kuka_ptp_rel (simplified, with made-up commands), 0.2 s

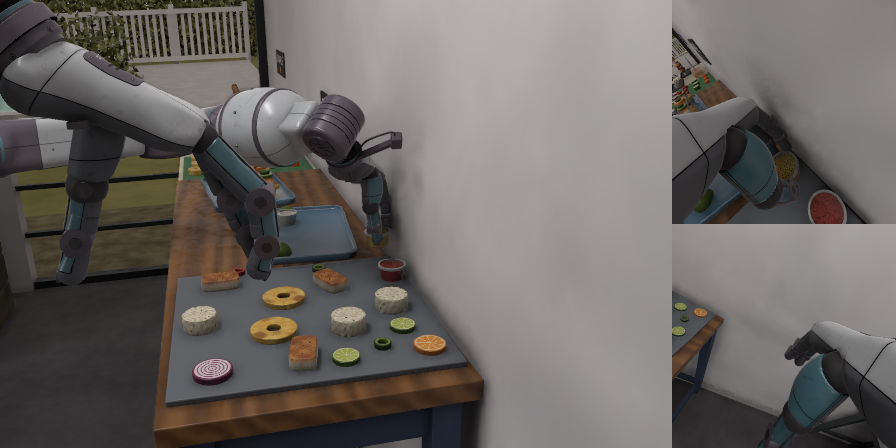R joints 115 73 -45 128 81 -98 49, 582 -329 312, 1 0 -100, 100 0 1, 119, tips 21 -14 152, 30 130 154, 6 130 155. L joints 115 47 -80 94 49 -107 118, 848 335 84, 16 -4 -99, -26 -97 0, 43, tips 22 -26 153, 34 -89 154, 9 -91 155. Torso joints 369. Camera 679 -805 496, 7 94 -33, 100 -9 -3

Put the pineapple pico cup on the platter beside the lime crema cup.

L: PTP_REL {A1 0.79, A2 0.65, A3 0.78, A4 0.67, A5 0.41, A6 -0.45, A7 -1.61}
L: GRIP(28.6)
